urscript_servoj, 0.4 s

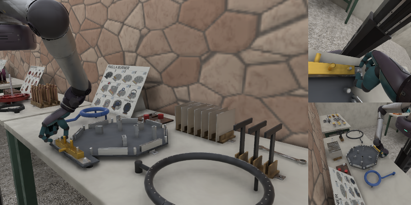R joints 66 108 36 109 85 -67 55, 181 -49 841, 0 1 -100, -99 15 0, 10, tips 18 28 107, 18 62 108, 6 45 63, -10 43 56, -22 42 51. Torso joints 961. Base. Camera 157 -1024 1189, 41 89 -22, 91 -42 -2
servoj([1.1597, 1.8871, 0.6301, 1.9046, 1.4880, -1.1669, 0.9656])
rq_move(228)
set_thumb([0.018, 0.028, 0.107])
set_index([0.018, 0.062, 0.108])
set_middle([0.006, 0.045, 0.063])
set_ring([-0.010, 0.043, 0.056])
set_little([-0.022, 0.042, 0.051])
set_torso([0.961])
set_base([0.000, 0.000, 0.0000])

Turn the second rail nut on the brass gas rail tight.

servoj([0.6779, 1.8891, 0.4897, 2.0133, 1.1208, -1.3577, 0.6924])
rq_move(229)
set_thumb([0.018, 0.029, 0.106])
set_index([0.018, 0.064, 0.108])
set_middle([0.006, 0.044, 0.072])
set_ring([-0.010, 0.040, 0.062])
set_little([-0.021, 0.039, 0.056])
set_base([0.000, 0.000, -0.0001])
